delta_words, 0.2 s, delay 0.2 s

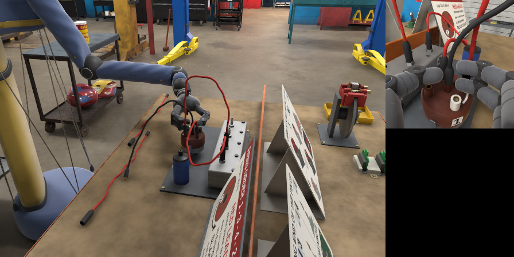R -5 549 1036, 19 23 -95, -98 -1 -19, 18, tips 0 -21 160, 15 18 161, -15 19 162. Base. Camera 686, 0 48 88, 100 1 0

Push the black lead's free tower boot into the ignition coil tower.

R up 3 tipaway 0 open 11t500494499i500507499m500506498 B500500500
